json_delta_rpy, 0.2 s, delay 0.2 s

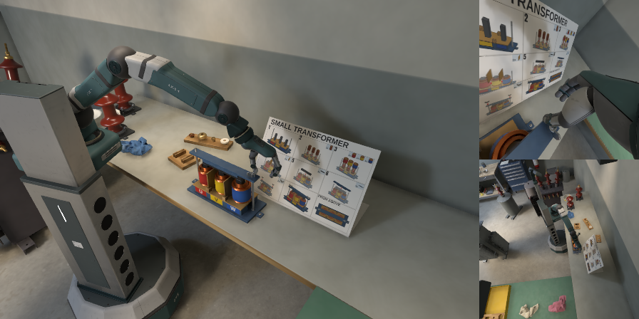R 76 -714 187, 0 0 -100, 0 -100 0, 44, tips 19 16 125, 21 76 125, 5 76 125. Base. Camera -732 -925 814, 77 28 -57, 32 -95 -4

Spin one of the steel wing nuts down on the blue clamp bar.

{"arm": {"position": {"x": -12.1, "y": 4.4, "z": -0.1}, "rotation": {"roll": -0.2, "pitch": 0.0, "yaw": -0.7}, "grip": 0.41, "thumb": {"thumb_x": -1.1, "thumb_y": 0.6, "thumb_z": -0.1}}, "base": {"forward": 0.1, "left": 0.0, "turn_left": 0.1}}
